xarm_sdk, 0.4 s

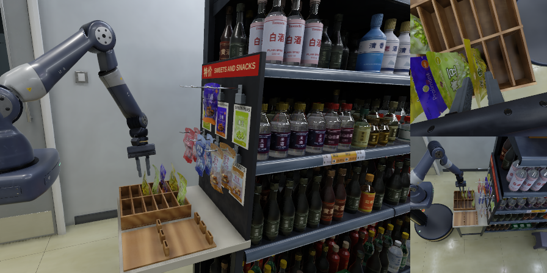R 464 137 837, 7 -28 -96, -100 -1 -7, 23. Camera 370 -758 1203, 37 90 -22, 93 -37 3
arm.set_servo_cartesian([463.9, 137.2, 837.1, -175.8, -16.3, -90.7])
arm.set_gripper_position(181)

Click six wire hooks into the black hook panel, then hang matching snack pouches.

arm.set_servo_cartesian([463.5, 135.4, 831.5, -175.7, -16.2, -90.7])
